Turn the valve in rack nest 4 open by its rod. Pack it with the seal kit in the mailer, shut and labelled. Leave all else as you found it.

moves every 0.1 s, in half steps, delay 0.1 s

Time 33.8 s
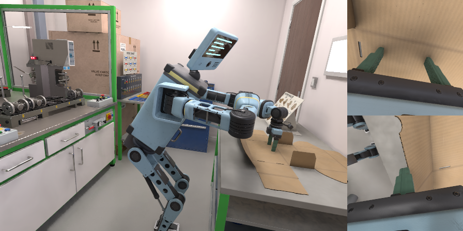C515 R596595515498600499598502479000e571556444 L655619539497600501479500402090e612562600

R562490489
R562502489e508492510
R562510487
R562514487
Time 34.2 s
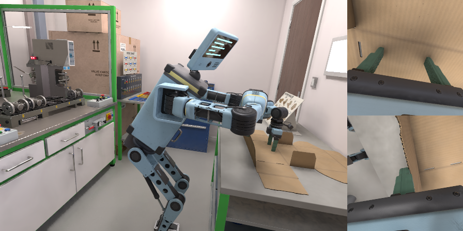C515 R608592513499600500598501479000e572553446 L655619539497600501479500402090e612562600

R562516487500500498500
R562520487
R562526485
R558534485
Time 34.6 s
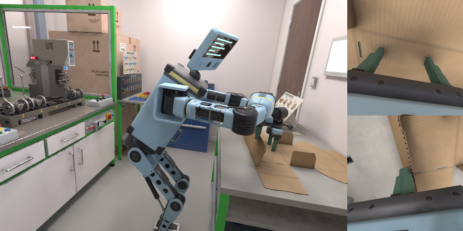C515 R620595510499600500598501479000e574554449 L655619539497600501479500402090e612562600

R554540487
R548548489
R542552489
R534556491e504518512
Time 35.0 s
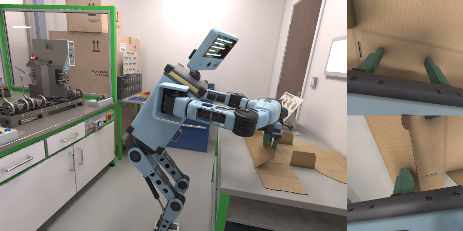C515 R631603508499600500598501479000e577557453 L655619539497600501479500402090e612562600

R530564491e504522512
R526568492e500528508
R522570492e500528506
R518568494
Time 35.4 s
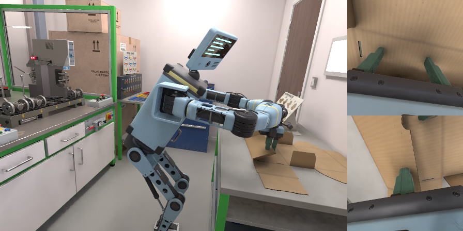C515 R634608508500600500598500480000e578559455 L655619539498600501478500402090e612563600

R512560494
hold
R506542496
hold
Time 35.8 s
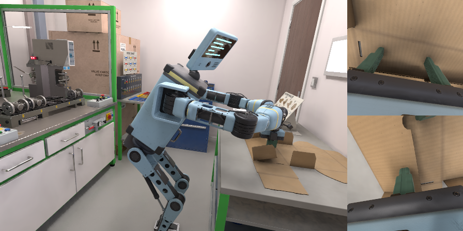C515 R636612507501600500598499479000e578561456 L655619539497600501478500402090e612563600

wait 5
R502524498
R496506498
R484478502
R470452505
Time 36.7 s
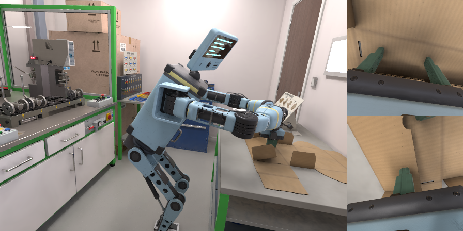C515 R635610507501600500598499479000e578560455 L655619539496600501478500402090e612563600

R454440509
R444444513
R434454515e486478476
R428460517e484478474 L498518500
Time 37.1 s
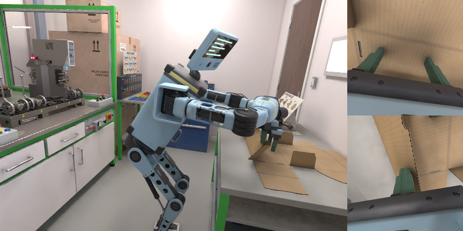C515 R624598509500600500598499479000e576556451 L655619539496600501478500402090e612563600

R428464517 L498508500
R430464515 L498490502
R440460503500506502500e484462478 L496462504500504502500
R454460491500512500512e478452472 L494432508498510498497
